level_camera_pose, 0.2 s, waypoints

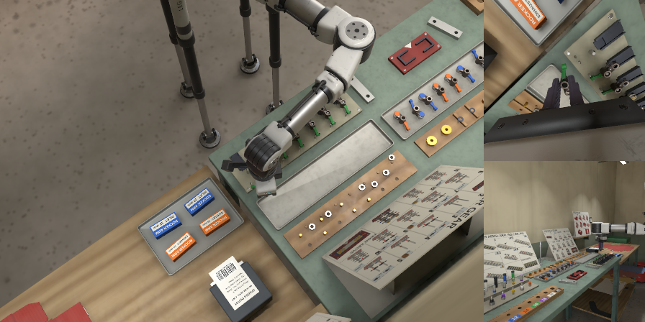R -15 1315 460, -1 100 1, -16 -1 99, 16. Base. Camera 2236, -5 93 37, 100 5 0
R496829365499600501484499599016 B500500500

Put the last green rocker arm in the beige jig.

R492829371500600501407500537009
